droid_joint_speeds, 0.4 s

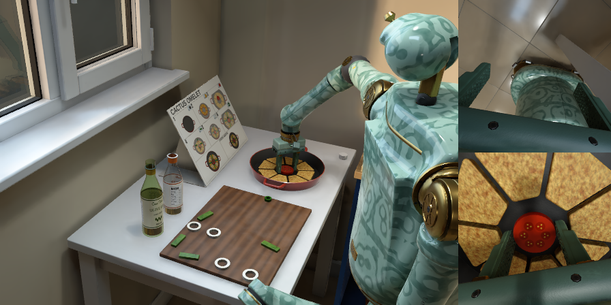R joints 23 92 -66 77 120 -49 57, 252 -656 785, 0 0 -100, 91 41 0, 53. L joints 7 -2 -12 98 40 -122 53, 377 165 709, 0 0 -100, 0 -100 0, 110. Torso joints 337. Base. Camera 442 931 1662, 1 -89 -46, -100 -4 4

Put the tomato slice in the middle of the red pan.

[-0.01, 0.01, 0.00, 0.01, -0.01, 0.03, 0.00, 0.46, 0.00, 0.00, 0.00, 0.00, 0.00, 0.00, 0.00, 0.00, 0.000, 0.000, 0.000, 0.000]
